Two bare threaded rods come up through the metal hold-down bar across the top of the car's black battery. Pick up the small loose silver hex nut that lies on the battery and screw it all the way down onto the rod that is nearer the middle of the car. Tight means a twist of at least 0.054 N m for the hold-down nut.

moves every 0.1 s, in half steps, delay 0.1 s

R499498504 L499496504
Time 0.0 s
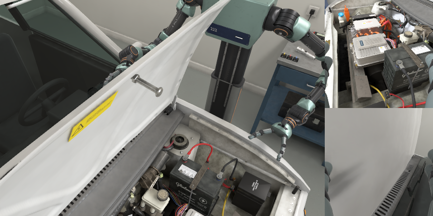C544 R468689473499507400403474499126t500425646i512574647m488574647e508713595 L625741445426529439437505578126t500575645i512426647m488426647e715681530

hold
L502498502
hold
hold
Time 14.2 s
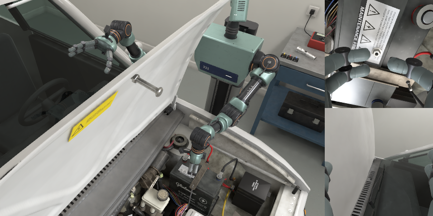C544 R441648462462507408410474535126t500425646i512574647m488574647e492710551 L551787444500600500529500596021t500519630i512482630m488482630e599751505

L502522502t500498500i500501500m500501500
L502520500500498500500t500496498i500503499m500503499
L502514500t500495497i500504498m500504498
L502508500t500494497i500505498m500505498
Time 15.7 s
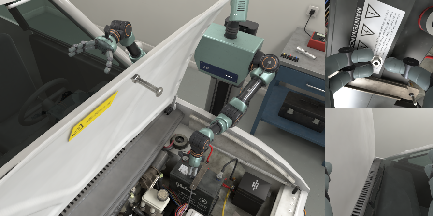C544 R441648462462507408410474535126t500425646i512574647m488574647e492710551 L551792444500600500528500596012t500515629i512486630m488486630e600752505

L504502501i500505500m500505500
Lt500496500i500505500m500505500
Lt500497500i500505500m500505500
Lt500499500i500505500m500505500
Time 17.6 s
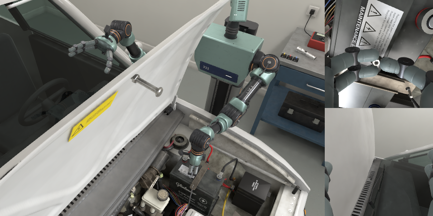C544 R441648462462507408410474535126t500425646i512574647m488574647e492710551 L551789444500600500521500598001t500510629i512492631m488492631e599751505

L503472496498414502500
L501476490500408502500
L500480484499404504500
L501486478499404504500
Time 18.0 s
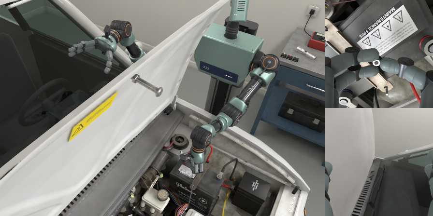C544 R441648462462507408410474535126t500425646i512574647m488574647e492710551 L551783442499600498455501589001t500510629i512492631m488492631e599749503

L500490472499404504500
L499494465499404504500
L500498462499404506500
L500502460499404506500
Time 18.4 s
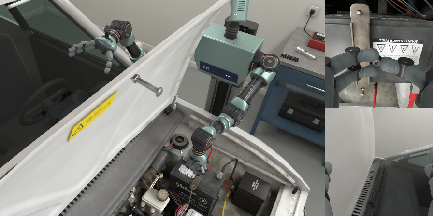C544 R441648462462507408410474535126t500425646i512574647m488574647e492710551 L550782436498600497408499538001t500510629i512492631m488492631e600744497

L500506460499404506500
L499508465501404506500
L500512472501408508500
L501512482499426506500
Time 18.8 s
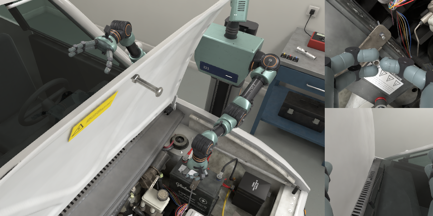C544 R441648462462507408410474535126t500425646i512574647m488574647e492710551 L550784427496600495405495469001t500510629i512492631m488492631e600738492

L501508494499448504500
L502502500500472502500
hold
hold
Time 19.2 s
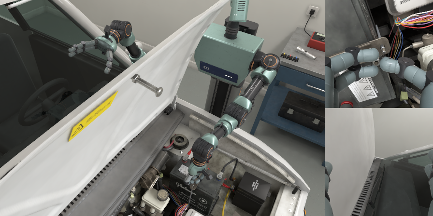C544 R441648462462507408410474535126t500425646i512574647m488574647e492710551 L550786425496600494420493440001t500510629i512492631m488492631e600737492

hold
L502498500
L499498496
L499496492
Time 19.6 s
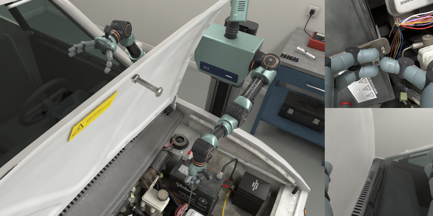C544 R441648462462507408410474535126t500425646i512574647m488574647e492710551 L549786425496600494420493440001t500510629i512492631m488492631e600737492

L499498492
L499500492
L501500494
L502502498
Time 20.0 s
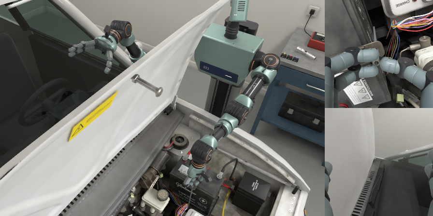C544 R441648462462507408410474535126t500425646i512574647m488574647e492710551 L548786422496600494420493440001t500510629i512492631m488492631e600732489

L504502503
L503504505
L504506503
L504506503
